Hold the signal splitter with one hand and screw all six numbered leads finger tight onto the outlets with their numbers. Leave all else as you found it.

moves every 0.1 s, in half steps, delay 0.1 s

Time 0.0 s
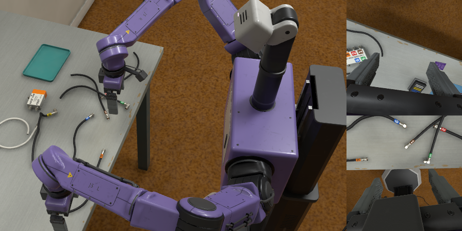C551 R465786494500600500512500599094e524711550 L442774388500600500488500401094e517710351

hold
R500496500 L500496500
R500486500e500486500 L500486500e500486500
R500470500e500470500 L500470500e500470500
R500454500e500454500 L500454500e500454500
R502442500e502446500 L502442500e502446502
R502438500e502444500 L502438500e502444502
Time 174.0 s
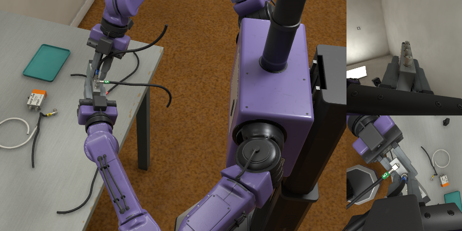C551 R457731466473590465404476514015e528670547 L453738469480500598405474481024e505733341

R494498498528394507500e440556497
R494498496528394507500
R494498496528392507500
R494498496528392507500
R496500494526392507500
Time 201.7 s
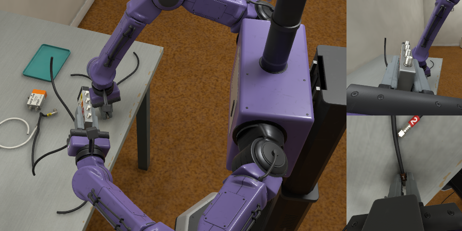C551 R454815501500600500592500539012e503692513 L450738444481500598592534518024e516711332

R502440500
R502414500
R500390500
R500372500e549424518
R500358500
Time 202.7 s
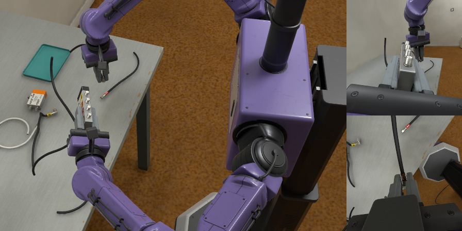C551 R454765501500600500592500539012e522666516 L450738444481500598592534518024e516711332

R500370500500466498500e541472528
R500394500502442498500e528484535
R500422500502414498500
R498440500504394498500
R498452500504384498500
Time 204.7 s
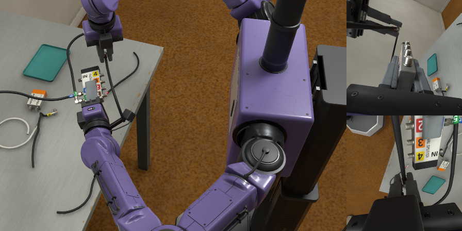C551 R461731484498599510407502463012e520673540 L453738466481500598514599503024e505720340

R518500459505382488500e470534495 L503498514497500522500
R518502459505382486500e470536491
R518502459505382486500e469536487
R520502455505386486500e469534481
R525502443503402488500e471526471
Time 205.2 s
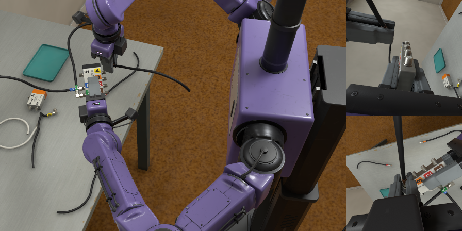C551 R465731475498599513472512405012e513681538 L453738469480500598500600500024e503723342

R531502433504424490500e474518461 L502498500
R531502433502452494500
R525500443
R516500465500492498500
hold
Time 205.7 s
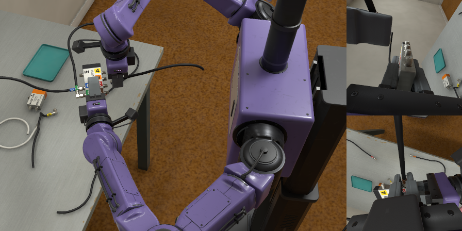C551 R471731462497599514517515403012e509684530 L454738469480499598500600501024e503723342

hold
hold
hold
hold
hold
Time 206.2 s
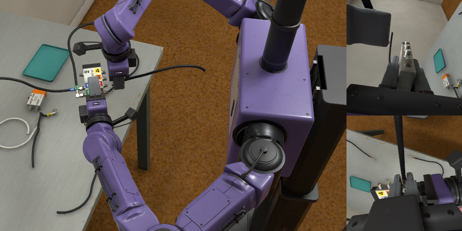C551 R472731461498599514517514403012e508684529 L454738469480500598500600500024e503723342

hold
L502498500
hold
hold
hold
R502516502500498502500
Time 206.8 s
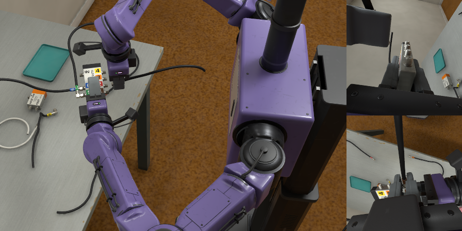C551 R472731461498599514517514403012e508684529 L454738469480500598500600501024e503723342

R504530504500496502500 L500498500
R504542504
R502540504
R500530502
R500514500
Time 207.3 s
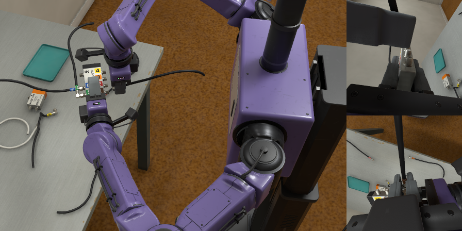C551 R472737461497599514519514403012e507687531 L454738469480500598500600500024e503723342

hold
hold
hold
hold
hold
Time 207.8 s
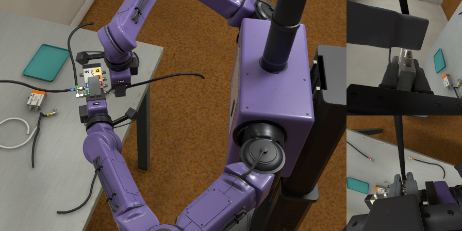C551 R472739461497599514519514403012e507687531 L454738469480500598500600501024e503723342

R500502500498496510500
R498502500497494520500e501512522
R496504500495492528500
R496502502493492528500
R496502502495492528500
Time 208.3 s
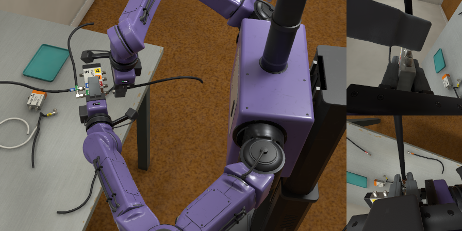C551 R471740461485598512521515403012e507689534 L454738469480500598500600501024e503723342

R496502500495492530500
R496504498495492530500
R496502498495492530500
R496502500495490528500
R496500500495492528500
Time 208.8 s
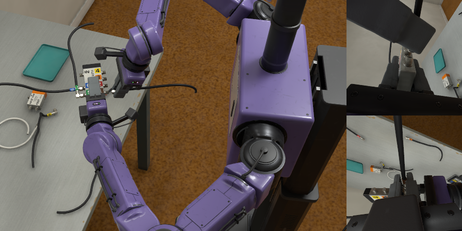C551 R470740461463592506523516404012e508691539 L454738469480500598500600501024e503723342

R494500500497494520500
R490500498
R486500497e494512498
R486500497
R490500498
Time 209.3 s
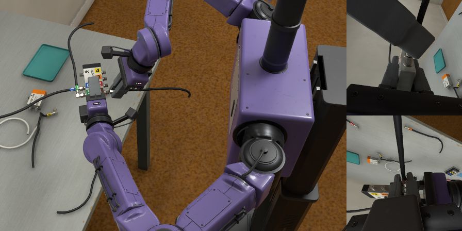C551 R468741461452588503524517405012e508693542 L454738469480500598500600501024e503723342

hold
R500500500
hold
hold
hold
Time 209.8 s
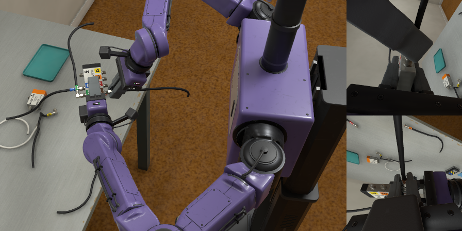C551 R467741461452588503524517405012e508693542 L454738469480500598500600500024e503723342

hold
hold
hold
hold
hold
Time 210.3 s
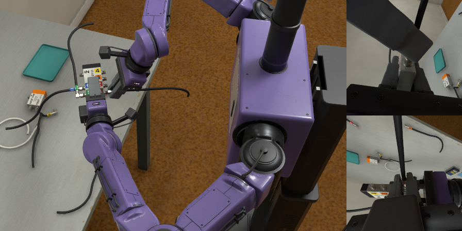C551 R467741461453588503524517405012e508693542 L454738469480500598500600501024e503723342

hold
R500500498482500497500
R500500496462500494500
R500500496448500490500
R502500498443500488500e519574575
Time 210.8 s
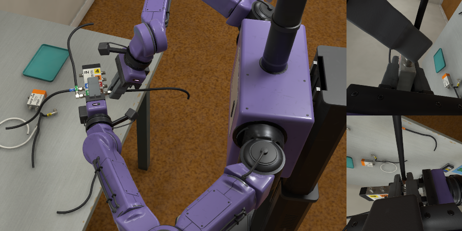C551 R467741460455589491525503403012e509696546 L454738468480499598500600501024e503723342

R502500496443500488500
R502500494448500490500
R500500496464500494500
hold
hold
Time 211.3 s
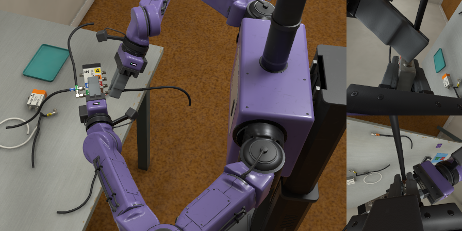C551 R467741460461583459524466409012e514711560 L454738469480500598500600500024e503723342

hold
hold
R500498500504502496510 L502498500502500496500
R500494502508506492504 L502498500501500488500
R498486502519508477500 L500500500505500470500
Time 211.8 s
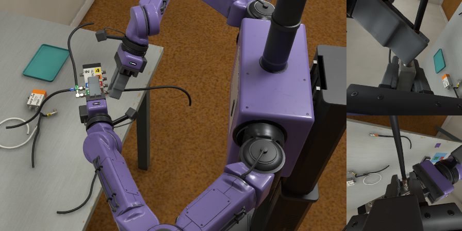C551 R467740460462583459523466409019e514711561 L454738469480499598501600501024e503723342

R496476502534508464500e467434429 L500500498510500450500
R494466500546502456500e462420404 L500498498513500435500
R490464498550494456500e465420387 L500498496515500429500
R486464499546488458500e473430387 L500498498515500427500
R484468499538486462500e479446393 L500498500515500427500
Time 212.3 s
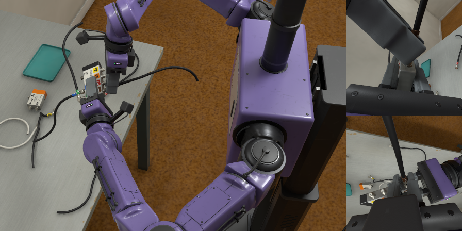C551 R466735460486598486515488402016e508698546 L454738469480500598542591508024e503720342

R484476499525490471500 L502498502515500427500
R484484497513496481500 L500498502515500427500
R482490497505502488500 L502500502515502427500
R482492497502504490500 L500498502513502429500
R484494497502504492500 L500498500511500437500
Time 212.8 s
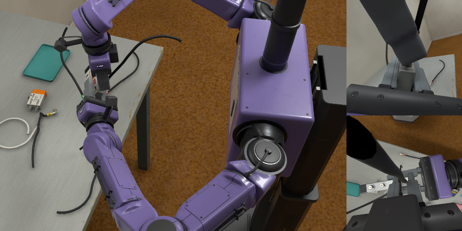C551 R462731459505600501518500402016e505690529 L454738469481499598583553517024e502716343

R488496499 L500498498510500450500
R494500498502502498500 L502500500507500468500
L502498500
hold
hold
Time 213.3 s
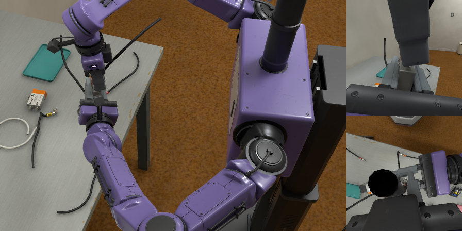C551 R460730459509600501516500401016e504690525 L454738469481500598595526519024e502714344

hold
hold
hold
hold
hold
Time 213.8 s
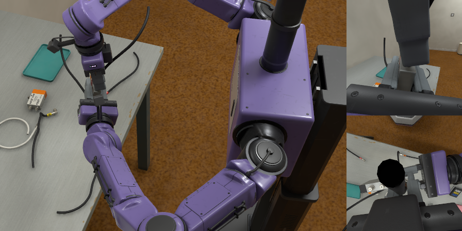C551 R460730459509600501516500401016e504690525 L454738469481500598595526519024e502713344

hold
hold
hold
hold
hold
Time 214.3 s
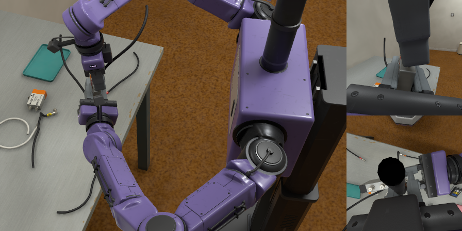C551 R460730459509600501516500401016e504690525 L454738469481500598595526519024e502713344

R502498496488542499484
R502498492478584497500
R500498492470614495500e519492563
R500498494468620495500e523494571
R498496494468622495500
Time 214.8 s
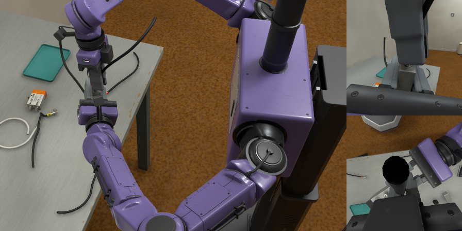C551 R460730457507599484469487406011e506689530 L454738469481500598595526518024e502713344

R496496494468620495500
R496496494468620493500e543474560
R494496494468620493500
R494496496468622493500e550458536
R494496498468622495500
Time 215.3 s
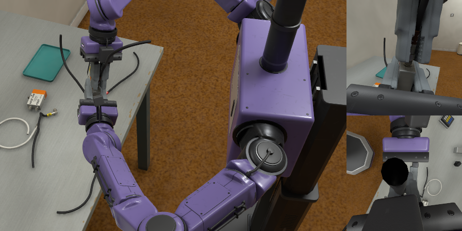C551 R458730456485592463407474473011e514685545 L454738469481500598595526518024e502713344

R494496500468622495500e556434502
R494496502468620493500 L500498500500498500500
R494496504468620493500
R496498504468622493500e565410425
R496498506468622493500
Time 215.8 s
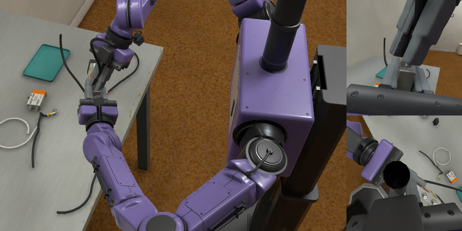C551 R457729457455584469424482563011e526670544 L454738469481499598595526519024e502714344

R498498506468616493500
R500498504478582495500
R500498502
hold
hold
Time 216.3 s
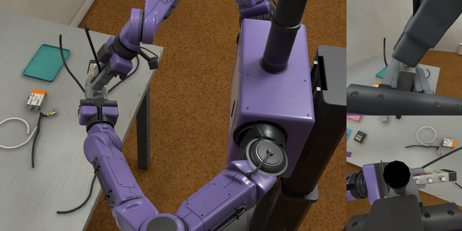C551 R456729457443581488477498597011e538656525 L454738468480499598595526519024e502714343

hold
hold
R504500494510460502510e474524549
R506500492522418503505
R506500496530388503500
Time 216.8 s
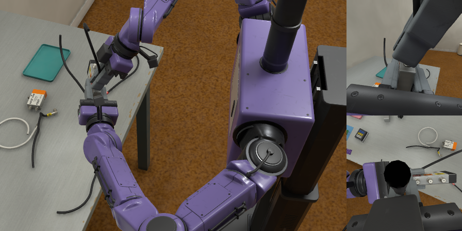C551 R457729457445582484466495594019e537656526 L454738468480499598595525519024e502714343

R502502502532380505500e430590601
R504502500532378505500
R506502496532378505500
R508500494532378505500e439582527
R508502496532376505500e442572505
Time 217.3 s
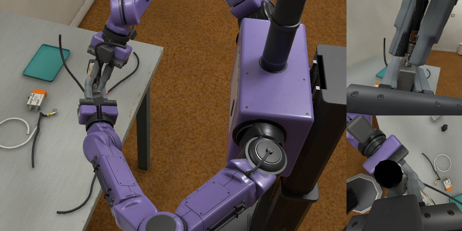C551 R458729457467587464407477528016e523674546 L454738469480500598595526519024e502714344

R508502502532376505500e445560484
R508504504532376507500e450546466
R508502504532378507500e454536450
R508504502532378507500e457526440
R506502502532378505500e463520432
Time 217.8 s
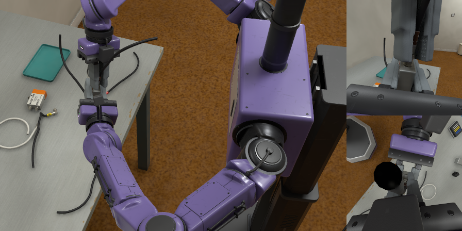C551 R459730457497595469426477437016e511687542 L454738469480500598595526519024e502714343

R506502504532378505500
R504502508534378506500
R502502508532386507500
R502500504522420505500e488508454
hold
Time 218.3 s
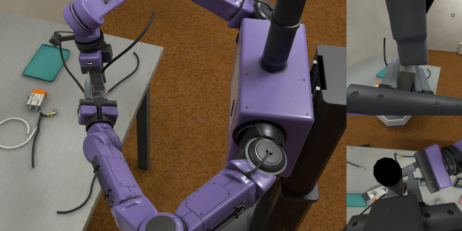C551 R460730458509600497506496400016e505689527 L454738469480500598595526519024e502714343

R500500502504488502500
R500500502
hold
hold
R502500496490542500484
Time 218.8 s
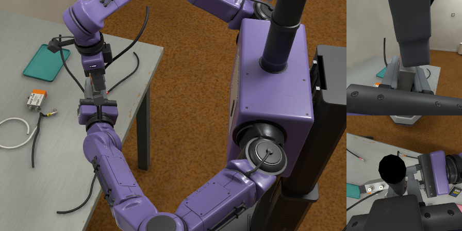C551 R460730459509600501516499401016e504690524 L454738469480500598595526519024e502714343

R500500496480584499500
R500498494470614497500e519490565
R498498496466620496500
R498498494466622496500
R496498494466622496500e537482568
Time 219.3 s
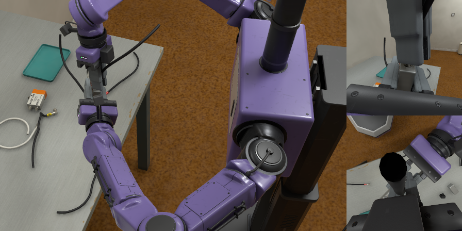C551 R460730457504598479452483414011e507689534 L453738469480500598595526519024e502714344

R496496494468620495500
R494496496468620495500 L502498498
R494496498468620495500e548458536
R494496500468622495500
R494498500466622496500
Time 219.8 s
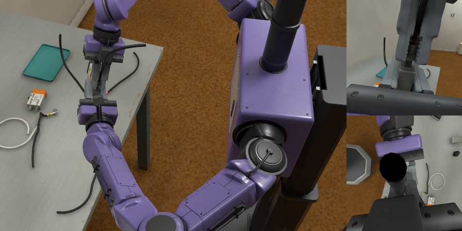C551 R458730456478590462404473492011e516682546 L454738469481500598595526519024e502714344

R494498502466620494500e557424477
R494498502466620494500
R496498504468620493500e561414427
R496498506468622493500
R498498506470616495500
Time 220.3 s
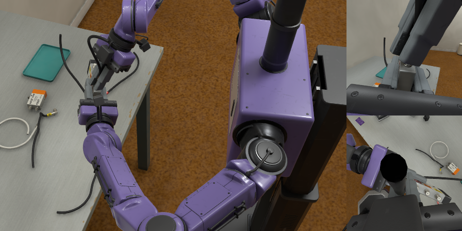C551 R457729457450583474437486577011e529666540 L454738469481499598595526519024e502714344

R498498506478582497500
R500498504488542499500
hold
hold
hold
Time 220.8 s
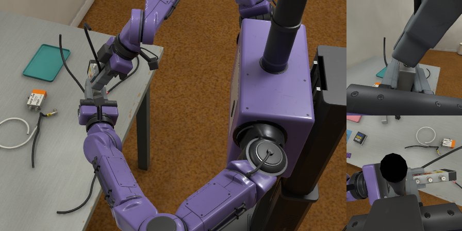C551 R456729458443581489478498597011e538656525 L454738469480500598595526519024e502714343

hold
hold
R504500496512460499510e472526549
R504500494522418501505
R504502496530388503500
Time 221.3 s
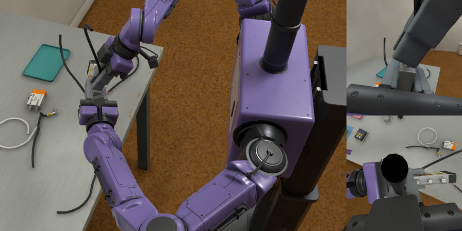C551 R457729457444582485466494594018e537657527 L454738468480500598595526519024e502714343

R502502500532380505500e432588599
R504502498532378507500
R506502496532378507500
R508502496532378505500e439582525
R508502498534378504500e442572501
